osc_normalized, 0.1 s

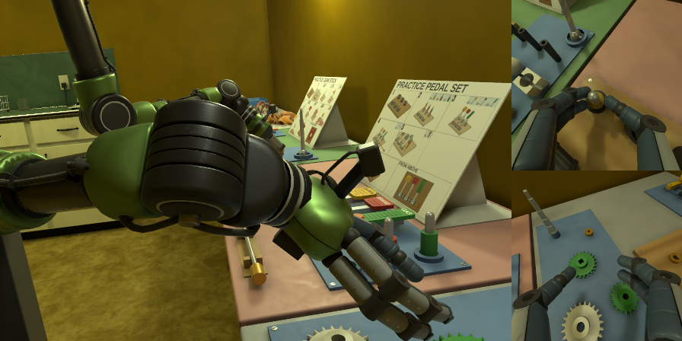R 613 -319 114, 75 -14 -65, -18 -98 0, 59, tips 0 -39 145, 12 37 146, -12 37 146. L 500 551 70, 41 51 -76, 63 -76 -17, 20, tips 0 19 144, 12 -16 145, -12 -20 146. Base. Camera 492 -644 325, -5 97 -25, 100 3 -8

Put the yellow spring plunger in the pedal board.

[0.000, 0.000, 0.000, 0.000, 0.000, 0.000, 0.06, 0.000, 0.000, 0.000, 0.000, 0.000, 0.000, 0.000, 0.000, 0.000, -0.001, -0.039, 0.093, -0.002, 0.002, -0.027, 0.25, 0.000, 0.067, 0.001, 0.000, -0.056, 0.000, 0.000, -0.061, 0.000, 0.000, 0.000, 0.000]
